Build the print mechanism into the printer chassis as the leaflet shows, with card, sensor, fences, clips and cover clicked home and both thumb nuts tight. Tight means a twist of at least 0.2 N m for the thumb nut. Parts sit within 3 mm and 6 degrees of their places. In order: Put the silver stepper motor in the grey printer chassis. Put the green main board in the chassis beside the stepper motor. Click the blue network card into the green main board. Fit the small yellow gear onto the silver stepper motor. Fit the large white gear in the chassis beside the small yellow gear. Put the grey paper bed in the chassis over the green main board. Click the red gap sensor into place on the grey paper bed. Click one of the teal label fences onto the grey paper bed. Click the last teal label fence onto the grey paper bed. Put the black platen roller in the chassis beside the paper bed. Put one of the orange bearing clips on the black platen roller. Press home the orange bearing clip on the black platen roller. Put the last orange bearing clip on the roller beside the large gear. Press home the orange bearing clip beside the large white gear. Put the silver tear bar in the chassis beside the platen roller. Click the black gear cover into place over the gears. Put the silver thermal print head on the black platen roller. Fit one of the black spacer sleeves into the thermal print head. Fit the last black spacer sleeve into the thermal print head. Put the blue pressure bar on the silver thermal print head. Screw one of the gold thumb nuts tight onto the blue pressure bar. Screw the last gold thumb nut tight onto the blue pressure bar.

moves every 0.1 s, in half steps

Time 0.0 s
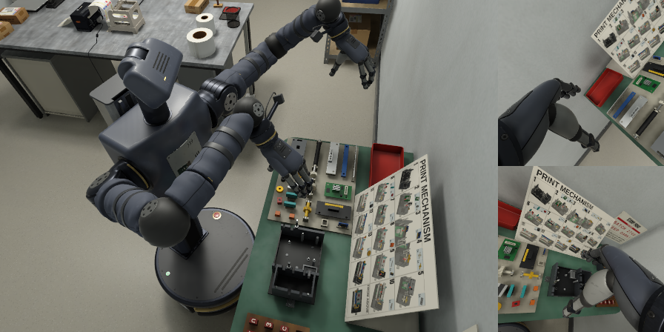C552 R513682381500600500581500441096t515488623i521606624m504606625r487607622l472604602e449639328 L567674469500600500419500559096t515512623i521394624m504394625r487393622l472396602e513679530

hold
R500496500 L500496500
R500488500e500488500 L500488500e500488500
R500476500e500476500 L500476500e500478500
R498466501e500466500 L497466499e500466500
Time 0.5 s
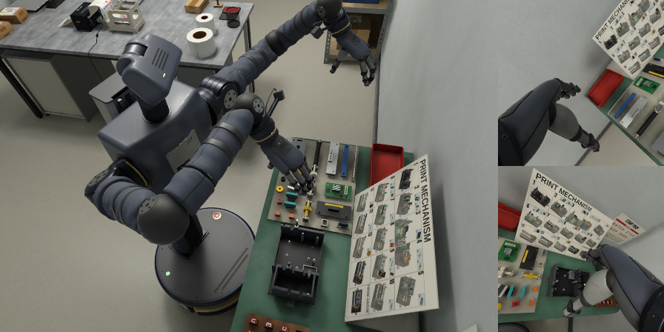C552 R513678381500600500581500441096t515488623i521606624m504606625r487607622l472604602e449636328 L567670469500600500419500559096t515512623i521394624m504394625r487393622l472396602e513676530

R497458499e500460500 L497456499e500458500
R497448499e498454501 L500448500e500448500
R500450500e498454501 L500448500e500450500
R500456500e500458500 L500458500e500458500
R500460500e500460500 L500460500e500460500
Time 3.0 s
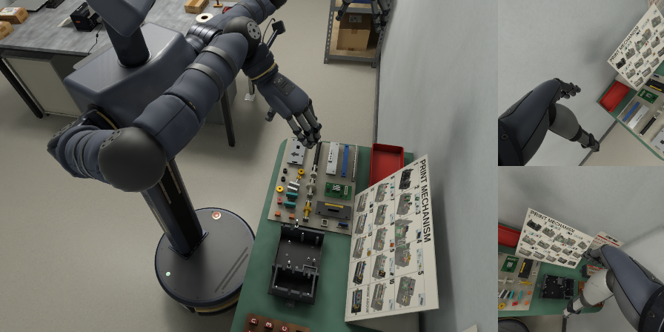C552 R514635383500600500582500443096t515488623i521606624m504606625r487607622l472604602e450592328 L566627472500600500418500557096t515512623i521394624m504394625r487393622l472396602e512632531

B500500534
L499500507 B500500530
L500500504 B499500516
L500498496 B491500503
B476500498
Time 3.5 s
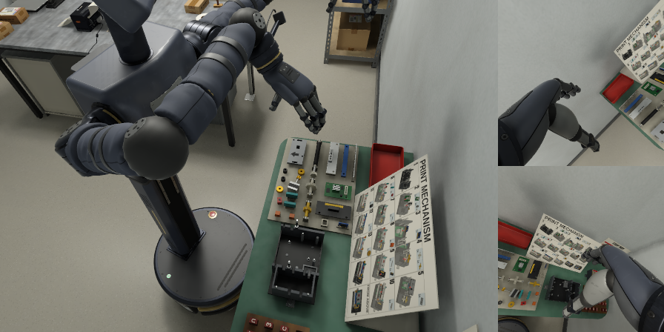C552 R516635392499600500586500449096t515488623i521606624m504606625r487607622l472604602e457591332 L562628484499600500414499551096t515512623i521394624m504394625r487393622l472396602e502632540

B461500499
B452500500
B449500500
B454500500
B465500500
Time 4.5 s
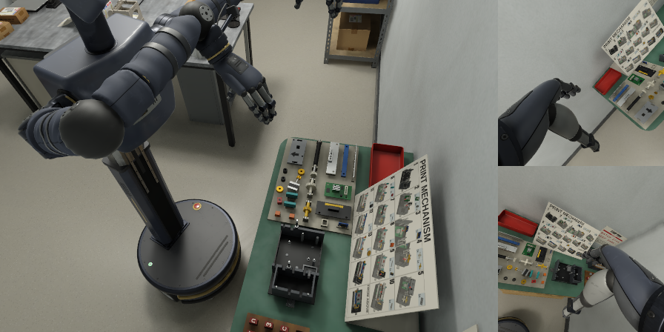C552 R490635401500600500583500445096t515488623i521606624m504606625r487607622l472604602e429592345 L541627491500600500417500555096t515512623i521394624m504394625r487393622l472396602e481632551

R489496500 L491496500 B500500456
B500500447
B500500439
R504502494 B500500433
B500500428
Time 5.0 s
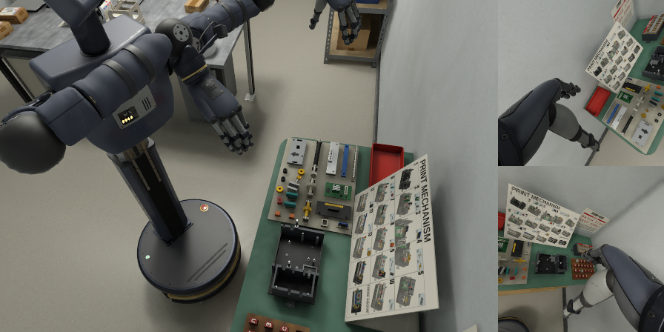C552 R477635379500600500569500428096t515488623i521606624m504606625r487607622l472604602e407592339 L546627456500600500431500572096t515512623i521394624m504394625r487393622l472396602e501632530

L497498499 B500500424
B500500422
B500500422
R497500499 B500500423
B500500426
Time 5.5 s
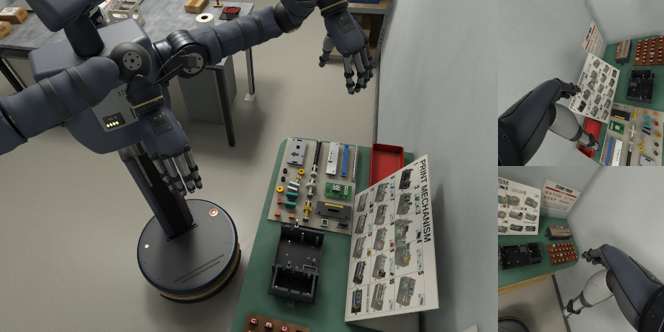C552 R453635357500600500545500411096t515488623i521606624m504606625r487607622l472604602e375592338 L542627409500600500455500589096t515512623i521394624m504394625r487393622l472396602e520631493

B500500430
B500500436
B500500444
B500500453
R503500501 L502500504 B500500462
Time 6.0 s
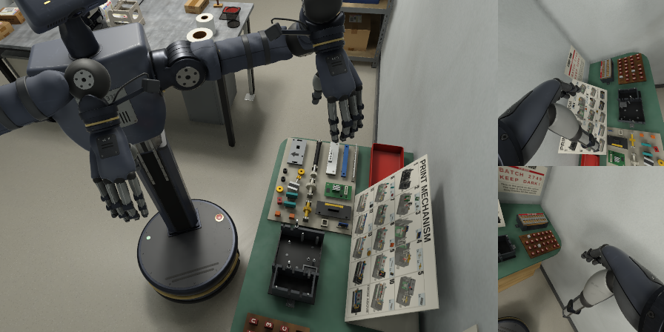C552 R434635346500600500526500404096t515488623i521606624m504606625r487607622l472604602e350592344 L531627379500600500474500597096t515512623i521394624m504394625r487393622l472396602e528631462

B500500472
B500500483
R503498503 L502500505
R502498504
hold
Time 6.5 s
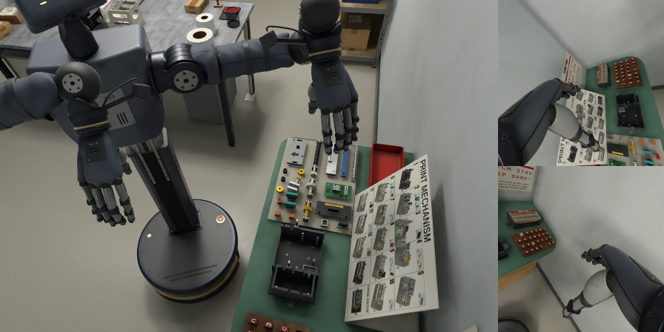C552 R429635343500600500521500402096t515488623i521606624m504606625r487607622l472604602e345592346 L528627372500600500480500598096t515512623i521394624m504394625r487393622l472396602e528632454

hold
hold
hold
hold
Lr500502501
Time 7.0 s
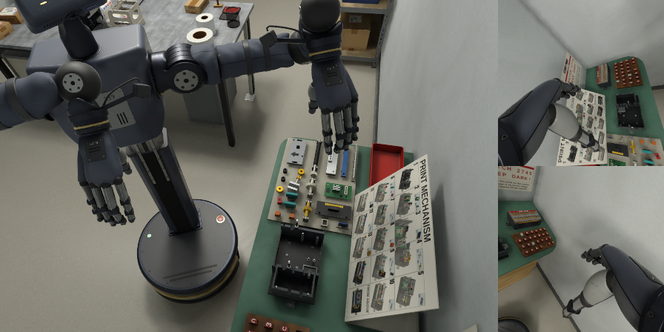C552 R429635343500600500521500402096t515488623i521606624m504606625r487607622l472604602e345592346 L528627372500600500479500598096t515512623i521394624m504394625r487393622l472396602e528632454

Li501500500m501500500r500525500l501510505
Li502500500m502500500r501555484l504540505
Lr502560458l507562484
Li502500500r502539446l506553457
Ll503526456
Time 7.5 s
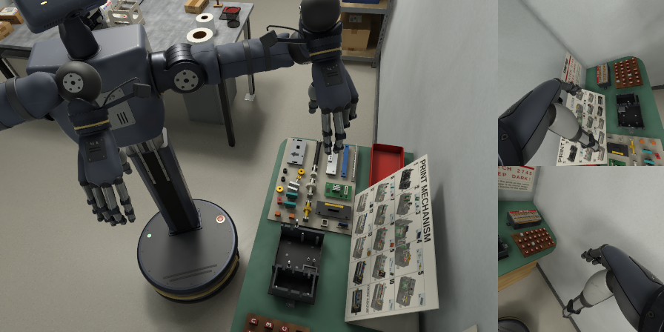C552 R429635343500600500521500402096t515488623i521606624m504606625r487607622l472604602e345592346 L528627372500600500479500598096t515512623i523395624m506394625r489458584l478458589e528632454

Ll500503472
Lr501500496l500500493
L500504500t500495501i500508501m500505500l501499496
L499518503500506500500t500488501i500515501m500512500r500500499
L497536508500512500500i500514501m500512500
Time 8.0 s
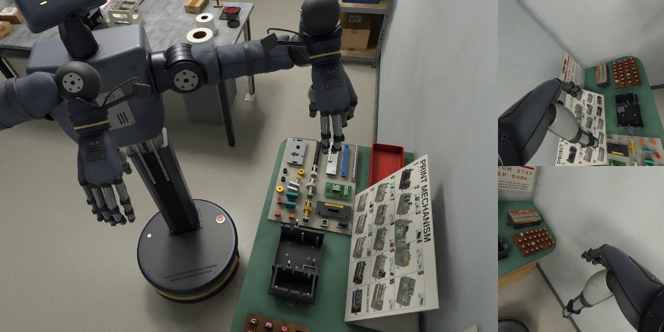C552 R429635343500600500521500402096t515488623i521606624m504606625r487607622l472604602e345592346 L528629372500600500481500598091t515507624i524403626m506399625r490460567l479461561e528634454

L497554517501522502500t500487500i500511500m500512500l500500499
L498570525501534502500t500487500i500511500m500512500
L497586532499548503500t500486500i500511500m500512500
L493598538502558504500t500494500i500504500m500512500e473598514
L490606542503566503500t500496500i500504500m500505500e471568539
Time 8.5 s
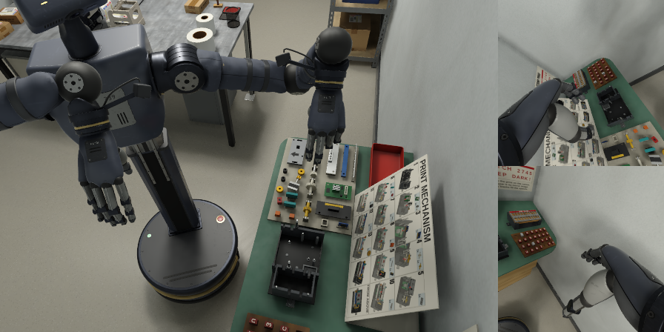C552 R429635343500600500521500402096t515488623i521606624m504606625r487607622l472604602e345592346 L526649379498600500518500598054t515488624i524420626m506418625r490460566l479461560e524659454

L492608545503568503500t500497500m500504500e473544552
L491606548502570504500t500496500e476522554
L491606548503570503500t500495500i500502500m500504500e482502554
L493608547503570503500t501486498i499508499m500508498r500500497l500500498e488494542
L492608545503572503500t500499500i500501500m501500500r501500500l501500500e494486531
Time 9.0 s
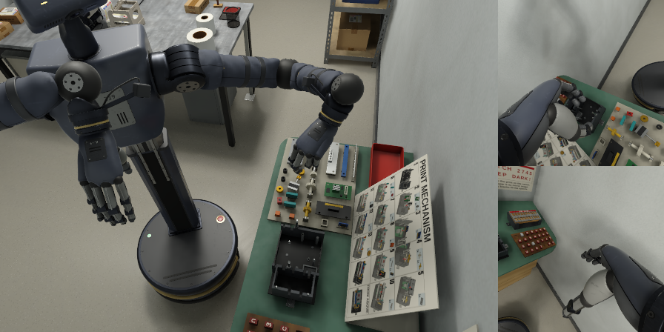C552 R429635344500600500521500402096t515488623i521606624m504606625r487607622l472604602e345592346 L524682394497600505578499562037t516478624i523426625m506427624r490460565l479461559e518665468

L492608545503572501500t500503500i500498500r500500501e500476524
L492608545504570500500m500495501l500500501e505470515
L492608545504568500500i500498500e508476503
L492606545503568501500e508484494
L491606543502568499500e510488487
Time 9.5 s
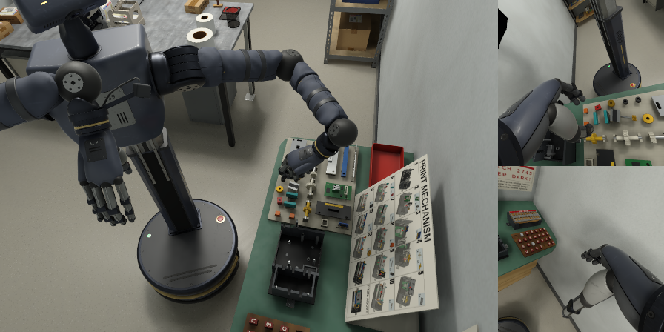C552 R429635343500600500521500402096t515488623i521606624m504606625r487607622l472604602e345592346 L522709405500600510600499508047t515484624i524422625m506422625r490460566l478461560e519659471

L492606541504564498500e512486482
L492600536504556498500e513486479
L493588529502546499500
L495574522500534500500
L496562515499524498500
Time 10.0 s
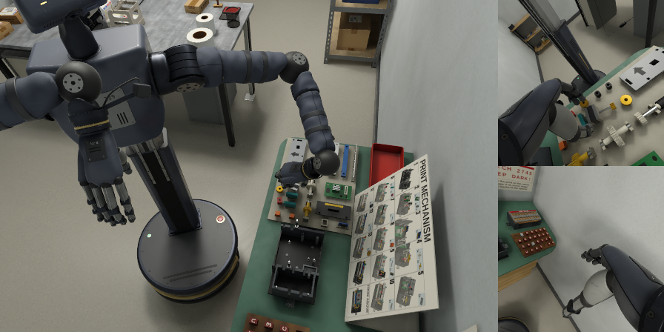C552 R429635343500600500521500402096t515488623i521606624m504606625r487607622l472604602e345592346 L520736415506599510591499458047t515484624i524422625m506422625r490460566l478461560e522657465

L498548510499514498500
L498534505
L498516501
L497504499500500500500
hold
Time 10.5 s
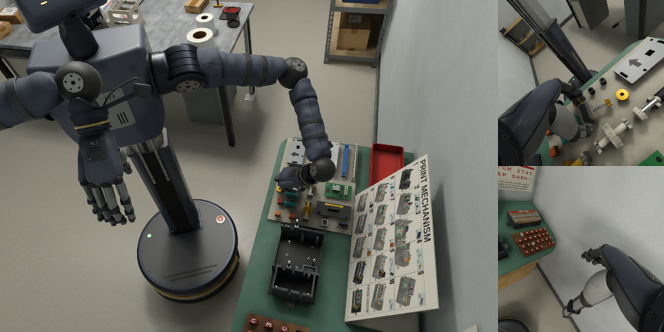C552 R429635343500600500521500402096t515488623i521606624m504606625r487607622l472604602e345592346 L520743416507599510589498454047t515484624i524422625m506422625r490460566l478461560e521661464

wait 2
Lt500499500i500501500m500501500
L502500499t500495500i500505500m500505500
hold
Lt500496500i500505500m500505500
Lt500496500i500505500m500505500
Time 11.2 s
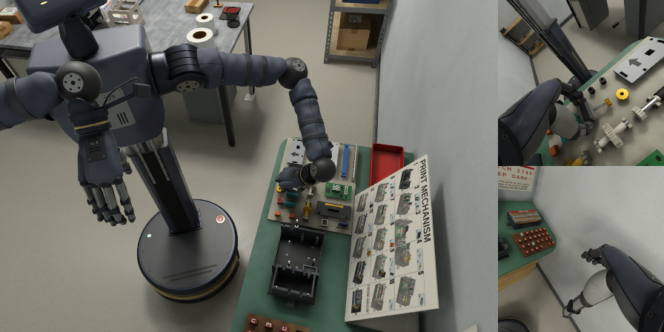C552 R429635343500600500521500402096t515488623i521606624m504606625r487607622l472604602e345592346 L520743416507599510589498454038t515480624i524427625m506427625r490460566l478461560e521661464

Li500505500m500505500
Lt500497500i500506500m500505500
Lt500501500i500501500m500501500
L501498502t500490498i499505498m500504498r500500499l501500499
L501494502t501479494i499509497m500509496r500500497l501500497
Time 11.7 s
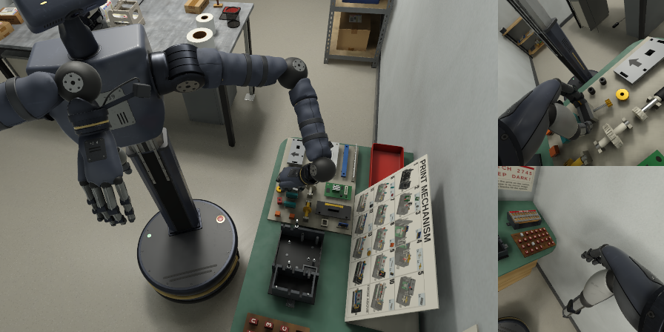C552 R429635343500600500521500402096t515488623i521606624m504606625r487607622l472604602e345592346 L520743416507599510589498454032t515478624i524431626m506431625r490460566l478461560e521661464

L500490500t502471491i499514496m500513495
L500482500r500500497
L500474500t503473492r500500497l501499497
L499460494500496500500i498514496m499513495
L499448487500486500500r500500497
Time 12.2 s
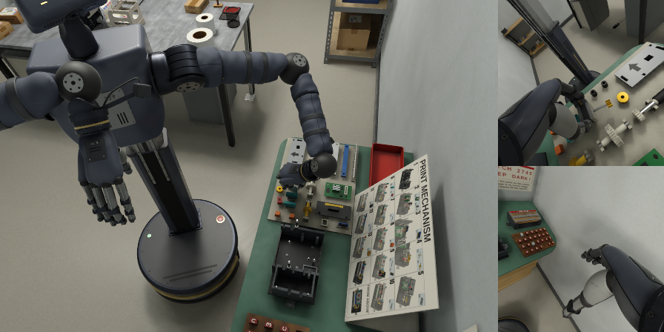C552 R429635343500600500521500402096t515488623i521606624m504606625r487607622l472604602e345592346 L520738416507599510589498455029t515476624i524432625m507431625r490460562l479461556e522657465

L503438472500462500500r500500497l500500498
L505432456500440500500
L506440445501426502500r500499497l500500498e495506509
L506452440501420502500
L506462436500416500500
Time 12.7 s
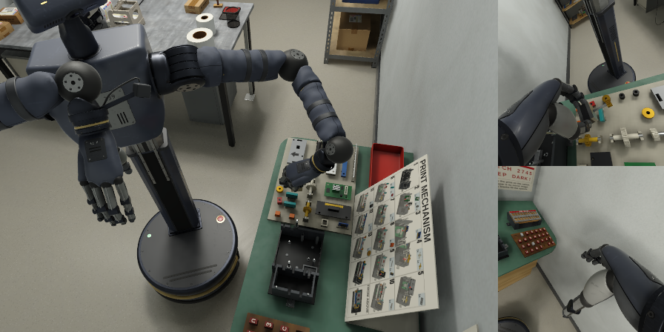C552 R429635343500600500521500402096t515488623i521606624m504606625r487607622l472604602e345592346 L521721403500599512600499510029t515476624i524432625m506431625r490459558l479460552e521657468

L504470437500416500500r500499499l500499499
L505476438500416500500e486520517
L505478438499416498500e485518520
L505482438499416498500t504473491r499499499l500499499e486518517
L505486438500416500500e488514516
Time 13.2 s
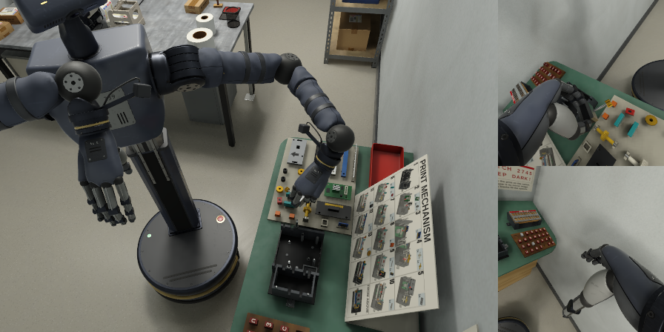C552 R429635343500600500521500402096t515488623i521606624m504606625r487607622l472604602e345592346 L523714386491599509563498578029t515476624i524432625m506431625r490458557l478459551e518663472

L505490438500416500500e490508513
L504492437499416498500e496502506
L503496437499416498500
L502498440499418498500e498520486
L502502440499418498500e490550472
